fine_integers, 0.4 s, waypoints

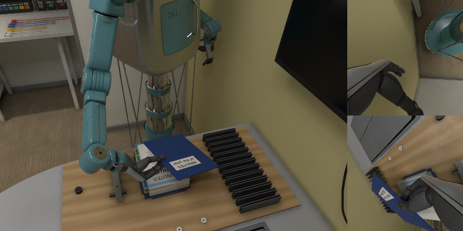R 359 -383 913, 32 95 2, 19 -4 -98, 0, tips 15 38 125, 21 53 125, 4 53 125. L 15 318 888, -80 14 -59, -60 -29 74, 96, tips 15 12 123, 21 -106 124, 4 -106 125. Base. Camera 728 -795 1592, -47 59 -66, 77 63 2
35912,-38348,91341,-15609,983,-4104,0,1490,3848,12478,2056,5294,12495,393,5255,12491,1476,31845,88755,19367,-15304,-11021,9600,1516,1198,12310,2121,-10566,12424,411,-10620,12530,0,0,0

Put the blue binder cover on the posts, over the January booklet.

28361,-39117,89115,-13364,3295,-4877,0,1608,5592,11845,1999,4456,12138,421,4844,12309,1453,31878,88727,19365,-15305,-11024,9600,1516,1198,12310,2121,-10566,12424,411,-10620,12530,-5,2,1
